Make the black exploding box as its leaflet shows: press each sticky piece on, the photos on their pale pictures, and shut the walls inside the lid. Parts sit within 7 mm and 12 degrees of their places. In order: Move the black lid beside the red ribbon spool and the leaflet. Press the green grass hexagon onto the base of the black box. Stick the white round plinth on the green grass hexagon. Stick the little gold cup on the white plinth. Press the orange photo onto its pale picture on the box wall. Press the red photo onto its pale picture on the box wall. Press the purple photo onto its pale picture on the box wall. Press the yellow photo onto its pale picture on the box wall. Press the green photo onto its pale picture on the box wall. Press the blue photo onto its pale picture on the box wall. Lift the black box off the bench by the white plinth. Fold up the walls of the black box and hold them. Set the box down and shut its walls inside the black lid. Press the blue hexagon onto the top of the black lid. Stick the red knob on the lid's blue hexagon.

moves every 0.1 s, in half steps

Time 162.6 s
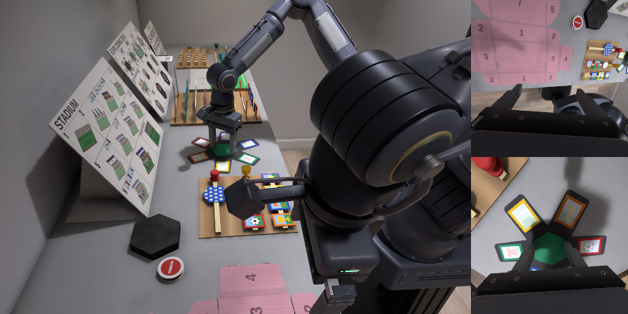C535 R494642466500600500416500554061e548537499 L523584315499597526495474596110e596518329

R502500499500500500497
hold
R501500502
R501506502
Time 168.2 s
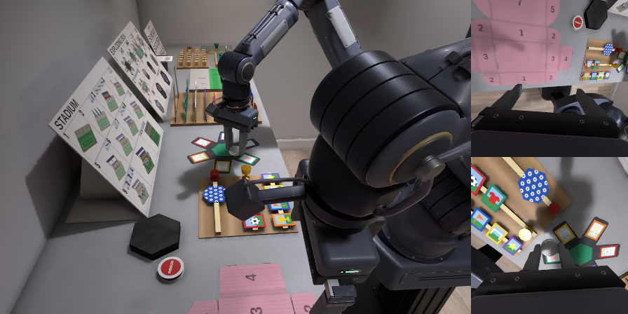C535 R502626443501600499418501558034e551530489 L523584315499596526495474596110e596518329

R465500618
R468506614
R474522593
R481540567
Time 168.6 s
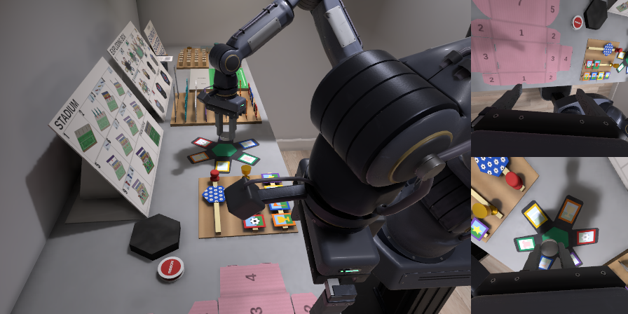C535 R496629464501600499418501558034e555531497 L523584315499596526495474596110e596518329

R490546537
R497542515
R502526504
hold
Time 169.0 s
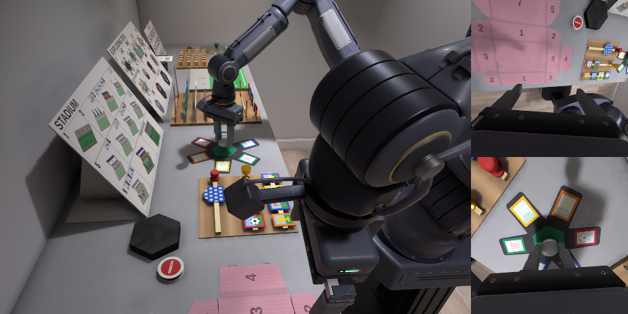C535 R495637468501600500418501558034e552534499 L523584315499597526495474596110e596518329

hold
R500498500
hold
hold
R502504499
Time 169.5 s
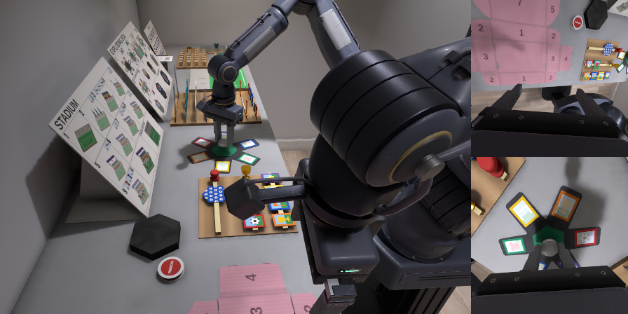C535 R495637468501600500418501558034e552534499 L523584315499597526495474596110e596518329

R502512499
R503522501
R503526501501500502500
R502520499
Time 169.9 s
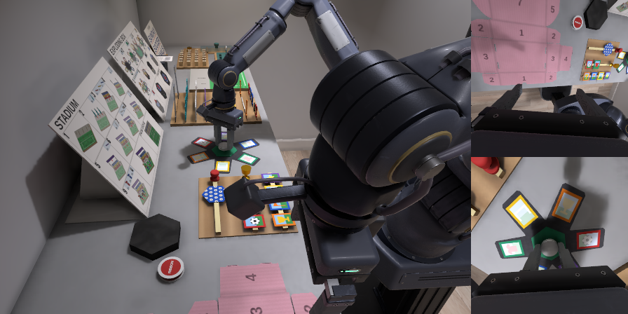C535 R495641468500600500418500558034e550536499 L523584315499597526495474596110e596518329

R502512499
R503508501e495508507
R503508501
hold
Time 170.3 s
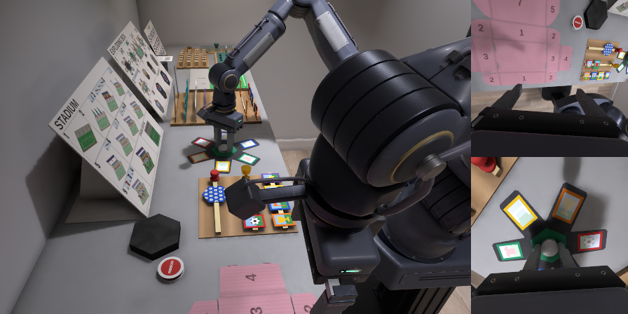C535 R495642468500600500418500558034e549537500 L523584315499597526495474596110e596518329

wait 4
R503508501500498500515
hold
hold
hold
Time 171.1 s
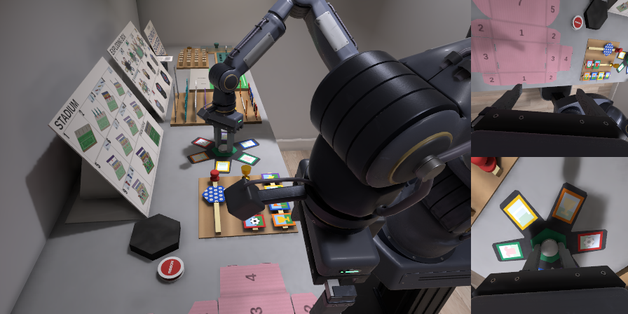C535 R495643468500600500418500557042e549537500 L523584315499596526495474596110e595518329

hold
hold
hold
hold
R502484499
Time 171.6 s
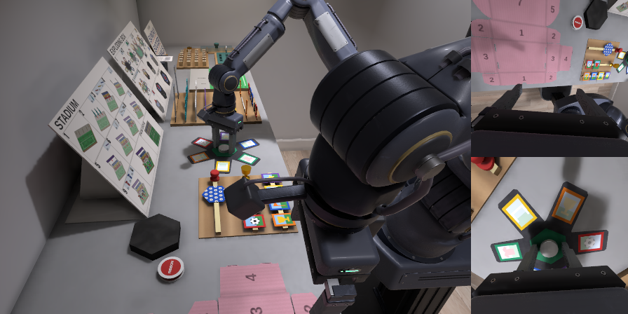C535 R495643468500600500418500557049e548537500 L523584315499597526495474596110e596518329

R502464499
R503434496
R506418490
R514432470
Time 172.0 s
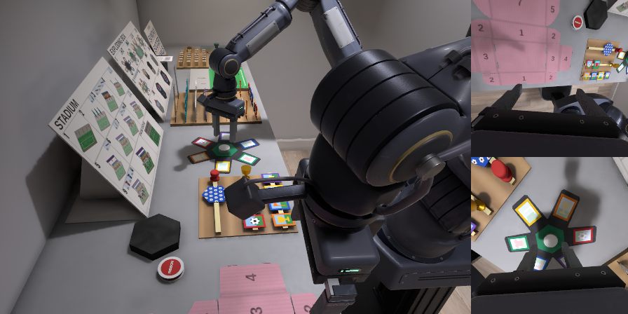C535 R495630466499600500418499557049e554532499 L523584315499597526495474596110e596518329

R523456445500500500493
R535480416
R541494397
R546500385
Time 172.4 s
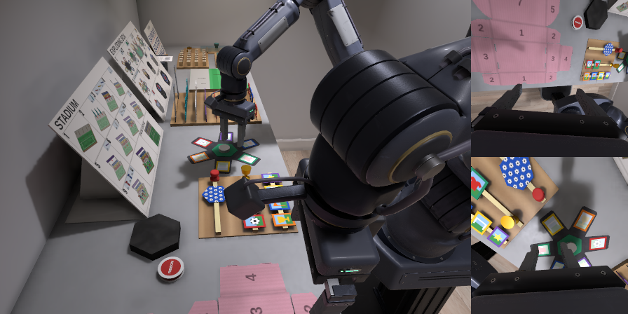C535 R502626448499600501418499557042e555529493 L523584315499597526495474596110e596518329

R547500387499500498497
R541500406e474504464
R530502428e476506472
R519502454498500501500e483504482
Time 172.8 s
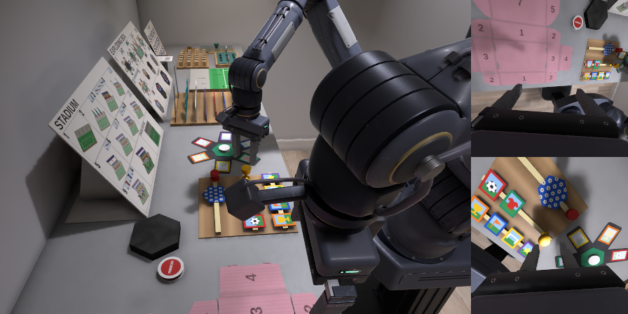C535 R510627429500600501418500557041e550529485 L523584315499597526495474596110e596518329

R510500477
hold
R502500499
R503500501
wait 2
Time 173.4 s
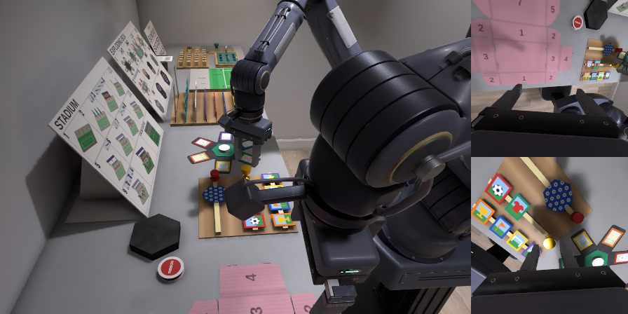C535 R510627427500600500418500557041e549529484 L523584315499596526495474596110e596518329

R501506502
R501516502
R502530499
R502538499
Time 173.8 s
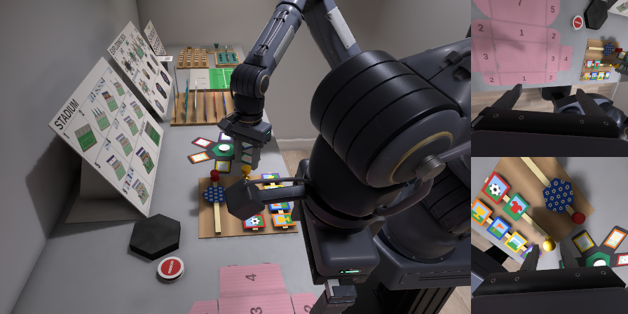C535 R510630427500600500418500557041e547530483 L523584315499596526495474596110e596518329

R502534499
R501522502500502500493
R501510502
R503502501500500500500
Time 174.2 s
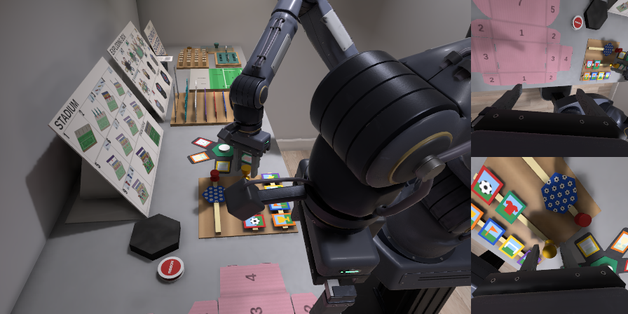C535 R510636427500600500419500558041e544532482 L523584315499596526495474596110e596518329

hold
R503498501500500500493
hold
R503500501500500500493
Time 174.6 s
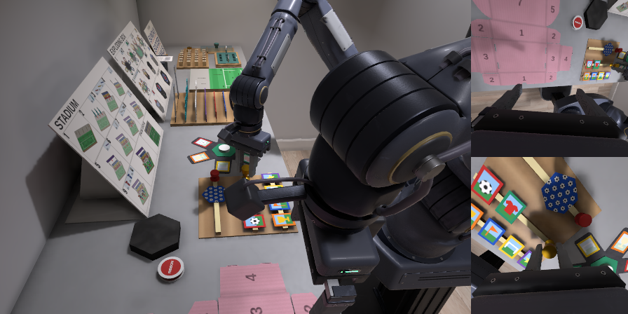C535 R510636427500600500418500558028e544532482 L523584315499596526495474596110e596518329

hold
R501496502
R501484502
R499468503500500500493
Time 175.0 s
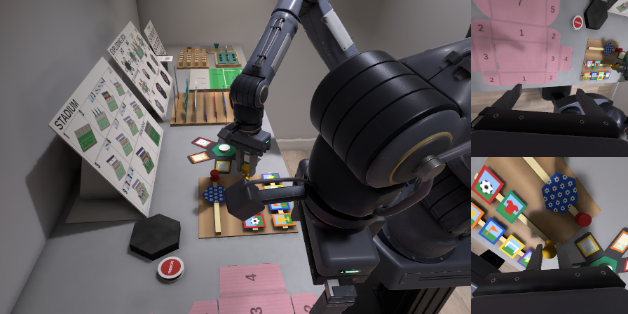C535 R510634427500600500418500558027e545532482 L523584315499596526495474596110e596518329

R497456511500500500504
R493454526
R484468551
R472488576
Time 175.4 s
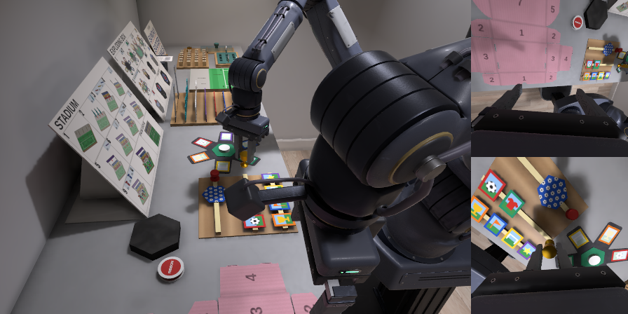C535 R508626432500600500418500558027e551529486 L523584315499596526495474596110e596518329

R462498599
R457500616
R460502616
R462506608e512512539
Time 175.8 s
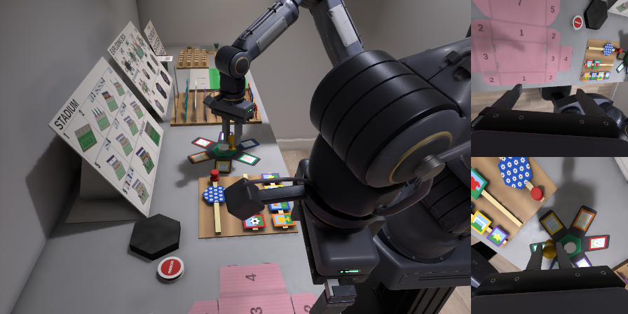C535 R500626454500600500418500558027e555529494 L523584315499596526495474596110e596518329

R470516584
R480524556
R491518530
R498506513
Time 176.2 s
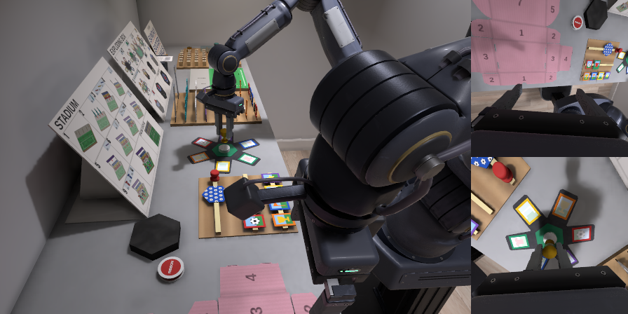C535 R495630468500600500418500558027e555532499 L523584315499597526495474596110e596518329

hold
hold
hold
R502506499
R502512499
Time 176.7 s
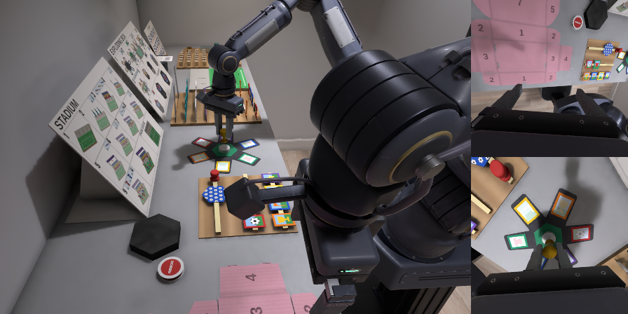C535 R495631468500600500418500558027e555532499 L523584315499597526495474596110e596518329

R504522500498500501500
R504526500
R503520501
R501512502
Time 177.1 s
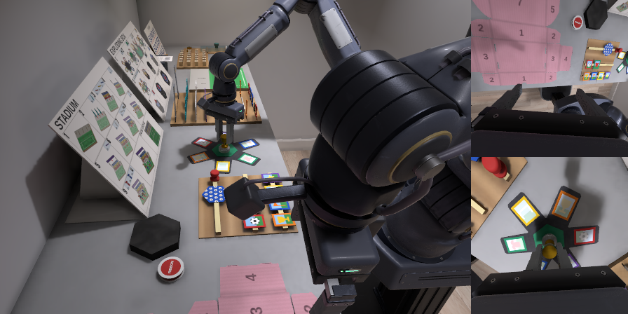C535 R495636468500600500418500558027e553534500 L523584315499597526495474596110e596518329

R500508500
R503510501
hold
R503510501
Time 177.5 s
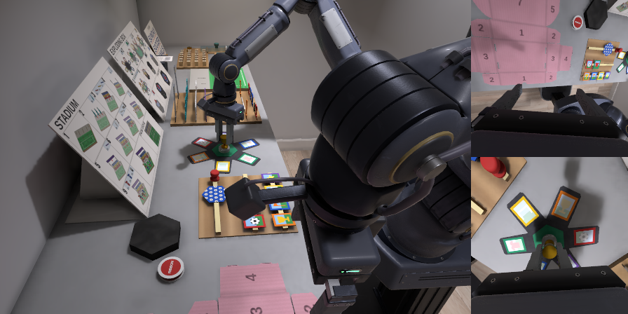C535 R495636468499600500418500558027e553534500 L523584315499596526495474596110e595518329

hold
hold
hold
R503510501500500500515
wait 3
